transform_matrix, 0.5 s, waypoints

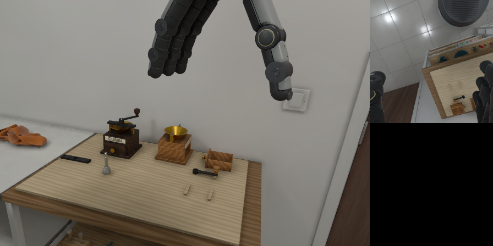R 473 -367 486, 0 0 -100, 0 100 0, 152, tips 0 -92 176, 30 90 178, 0 90 178, -30 90 178. Camera 142 -557 550, 76 55 -36, 61 -79 6
matrix: -1.000 0.000 0.001 0.473 0.000 1.000 0.000 -0.367 -0.001 0.000 -1.000 0.486; gripper: 0.152; thumb: 0.000 -0.092 0.176; index: 0.030 0.090 0.178; middle: 0.000 0.090 0.178; ring: -0.030 0.090 0.178

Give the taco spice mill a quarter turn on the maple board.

matrix: -1.000 0.000 0.001 0.473 0.000 1.000 0.000 -0.367 -0.001 0.000 -1.000 0.471
